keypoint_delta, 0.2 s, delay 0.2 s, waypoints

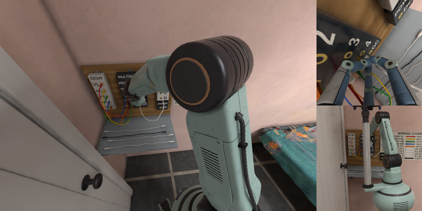R -127 472 534, -6 80 59, 8 60 -80, 0, tips 0 -3 143, 9 2 146, -9 3 145. Base. Head -25 43. Camera 1544, 0 69 73, 100 0 0

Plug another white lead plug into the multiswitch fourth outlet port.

R499500509498478529504521471t500522483i464482467m535482468 B500500500
